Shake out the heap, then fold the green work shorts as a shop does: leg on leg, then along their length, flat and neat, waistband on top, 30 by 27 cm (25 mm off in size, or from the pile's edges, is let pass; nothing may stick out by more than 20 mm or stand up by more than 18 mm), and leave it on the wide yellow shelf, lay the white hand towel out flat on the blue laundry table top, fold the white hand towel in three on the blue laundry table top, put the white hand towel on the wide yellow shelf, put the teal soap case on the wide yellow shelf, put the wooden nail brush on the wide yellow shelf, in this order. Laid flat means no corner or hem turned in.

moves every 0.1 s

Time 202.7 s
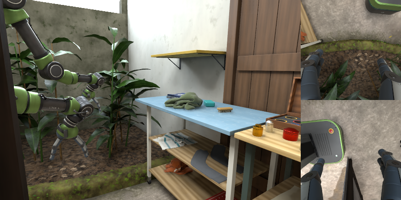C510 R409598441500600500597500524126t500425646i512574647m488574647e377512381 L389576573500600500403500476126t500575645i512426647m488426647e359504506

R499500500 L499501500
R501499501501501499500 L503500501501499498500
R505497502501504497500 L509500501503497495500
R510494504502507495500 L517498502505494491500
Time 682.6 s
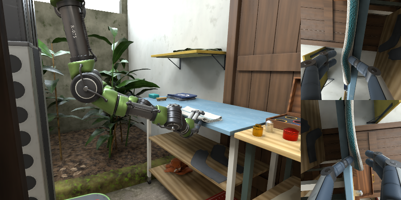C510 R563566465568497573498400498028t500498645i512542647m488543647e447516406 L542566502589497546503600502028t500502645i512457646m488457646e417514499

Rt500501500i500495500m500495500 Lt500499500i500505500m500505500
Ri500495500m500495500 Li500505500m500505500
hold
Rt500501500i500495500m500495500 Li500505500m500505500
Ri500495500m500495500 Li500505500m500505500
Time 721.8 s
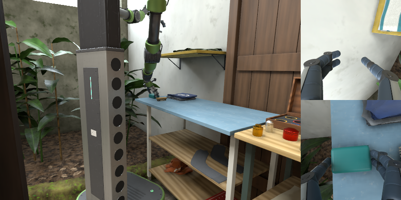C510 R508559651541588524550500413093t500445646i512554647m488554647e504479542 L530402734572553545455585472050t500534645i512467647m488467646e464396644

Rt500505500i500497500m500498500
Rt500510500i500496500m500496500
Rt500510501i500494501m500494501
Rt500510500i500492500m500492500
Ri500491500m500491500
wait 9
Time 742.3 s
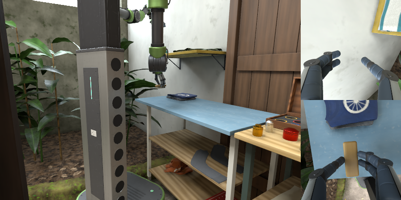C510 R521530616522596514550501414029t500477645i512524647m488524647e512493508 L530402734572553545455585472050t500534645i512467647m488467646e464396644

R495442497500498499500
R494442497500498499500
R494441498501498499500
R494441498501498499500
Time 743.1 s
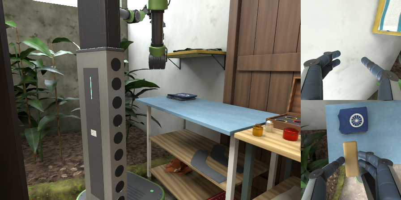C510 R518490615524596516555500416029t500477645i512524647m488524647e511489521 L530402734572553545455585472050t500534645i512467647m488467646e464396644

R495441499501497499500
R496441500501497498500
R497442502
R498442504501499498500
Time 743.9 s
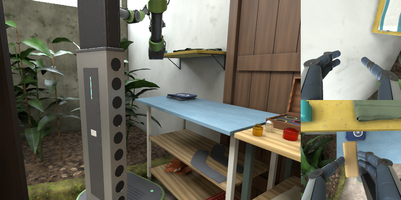C510 R517451622529594520557500418029t500477645i512523647m488523646e511474550 L530402734572553545455585472050t500534645i512467647m488467646e464396644

R520477539500502500500
R528488543499503502500
R534496544498504503500
R537498544498504504500
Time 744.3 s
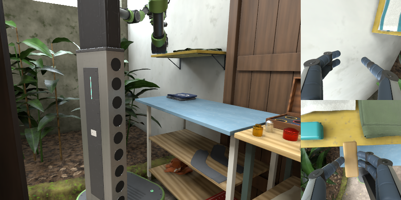C510 R527446638527595517554499416029t500477645i512523646m488523646e515464561 L530402734572553545455585472050t500534645i512467647m488467646e464396644

R538499544498504504500
R538501542499504504500
R536510539499503504500
R533520533499503504500
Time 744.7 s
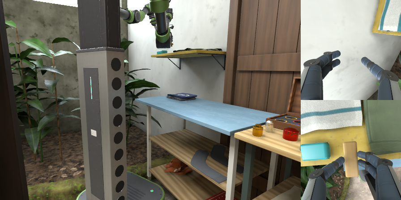C510 R540448653523596513550499413029t500477645i512523646m488523646e523454568 L530402734572553545455585472050t500534645i512467647m488467646e464396644

R523527522499502503500
R514527511
R505520503500501501500
hold
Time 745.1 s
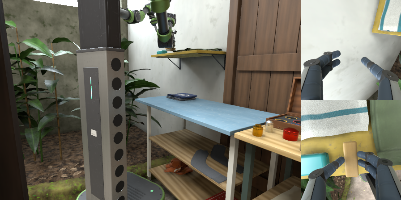C510 R545456658521597511549499413029t500477645i512523646m488523646e526453568 L531402734572553545455585472050t500534645i512467647m488467646e464396644

R500502498
R500499498501500500500
hold
hold
R501500498
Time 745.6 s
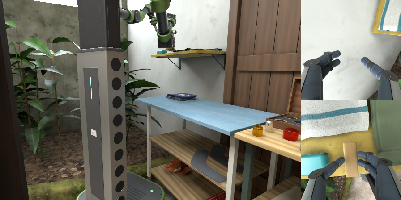C510 R544457658521597512548500412029t500477645i512523646m488523646e526454567 L530402734572553545455585472050t500534645i512467647m488467646e464396644

R501501498
R501503499
R500504499
R500505499500499500500
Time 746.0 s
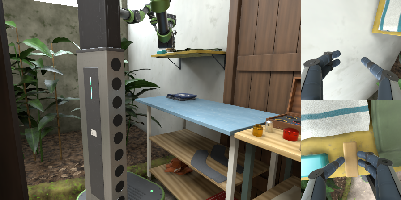C510 R545458658521597512548500412029t500477645i512523646m488523646e527454567 L530402734572553545455585472050t500534645i512467647m488467646e464396644

R500506498
R500506498
R501506498
R500505498
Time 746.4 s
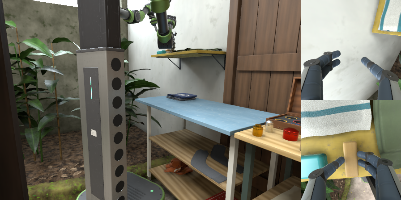C510 R545460658521597512549500413029t500477645i512523646m488523646e526455566 L530402734572553545455585472050t500534645i512467647m488467646e464396644

R500505498
R500505498
R500505498
R500505498
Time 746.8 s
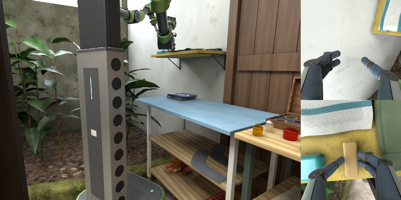C510 R545462658521597512549500413029t500477645i512523646m488523646e526456566 L530402734572553545455585472050t500534645i512467647m488467646e464396644

hold
R500499498
hold
hold
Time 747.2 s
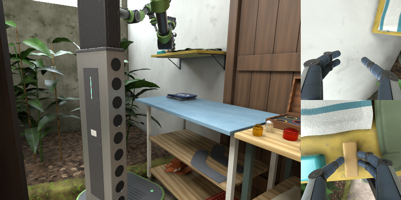C510 R545462658521597512549500413029t500476645i512523646m488522646e526456566 L530402734572553545455585472050t500534645i512467647m488467646e464396644

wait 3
Rt500504499i500497499m500497499
Rt500501500i500499500m500499500
Rt500498500i500502500m500501500
Rt500497500i500503500m500503500
Rt500496500i500504500m500504500
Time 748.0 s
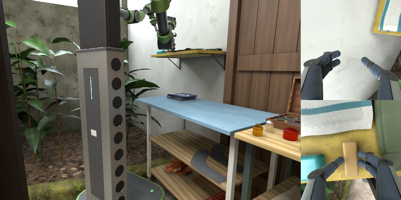C510 R545462658521597512549500413033t500474645i512525646m488524646e526456566 L530402734572553545455585472050t500534645i512467647m488467646e464396644

Rt500492500i500508500m500508500
Rt500489500i500511500m500511500
hold
hold
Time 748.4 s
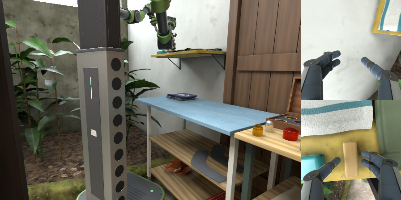C510 R545462658521597512549500413052t500464645i512534646m488534646e526456566 L530402734572553545455585472050t500534645i512467647m488467646e464396644

Rm500503500
hold
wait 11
R501499497
hold
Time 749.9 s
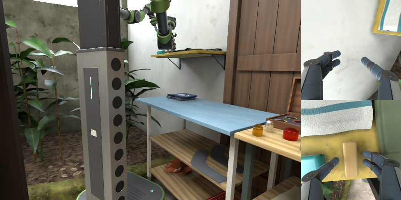C510 R545462658521597512549500413057t500462645i512536646m488536646e526456566 L530402734572553545455585472050t500534645i512467647m488467646e464396644

hold
R500499498
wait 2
R499489498t500491500i500509500m500509500
R499478497501501499500t500488500i500512500m500512500
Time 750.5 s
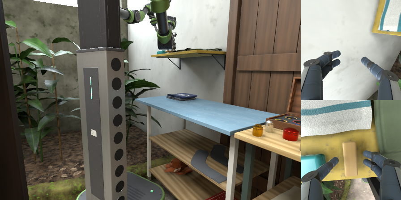C510 R545462658521597512549500413059t500461645i512538646m488538646e526456566 L530402734572553545455585472050t500534645i512467647m488467646e464396644

R498465496503500496500t500490500i500510500
R497459494505500493500
R495457489507499488500
R494458483509498485500
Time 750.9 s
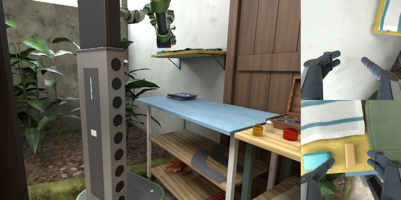C510 R544447656530594518549501413079t500451645i512547646m488548646e525453568 L530402734572553545455585472050t500534645i512467647m488467646e464396644

R493459476510497483500
R493459472510497482500
R494460471510498482500
R495462471510499482500
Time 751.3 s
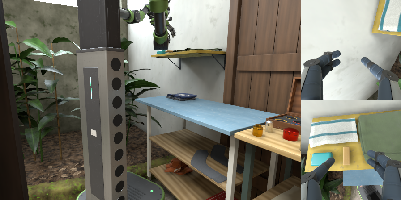C510 R542432648549582531553501415079t500451645i512547646m488548646e519457566 L530402734572553545455585472050t500534645i512467647m488467646e464396644

R496466472510499482500
R497470473511499482500
R498472473511499482500
R498473472511500482500
